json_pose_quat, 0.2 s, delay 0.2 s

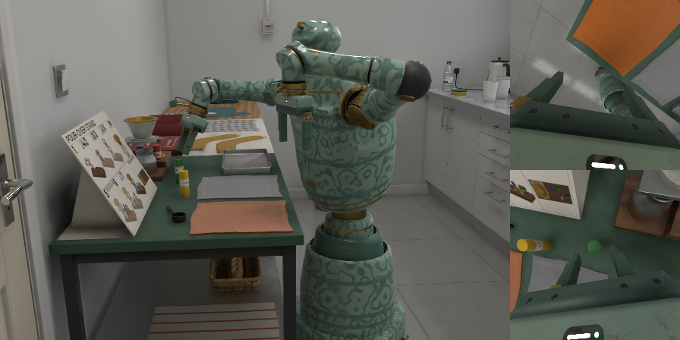R 567 -158 116, 43 1 -90, 2 -100 -1, 54. L 418 332 214, 0 0 -100, 0 -100 0, 110. Base. Camera 1085 1500 492, -41 -87 -25, -90 43 -2
{"right": {"position": [0.567, -0.158, 0.116], "rotation": [0.005, -0.976, -0.009, -0.218], "gripper": 0.054}, "left": {"position": [0.418, 0.332, 0.214], "rotation": [0.000, 1.000, 0.000, 0.000], "gripper": 0.110}, "base": [0.000, 0.000, 0.000]}

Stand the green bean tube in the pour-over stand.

{"right": {"position": [0.585, -0.157, 0.076], "rotation": [0.008, -0.975, -0.013, -0.222]}}
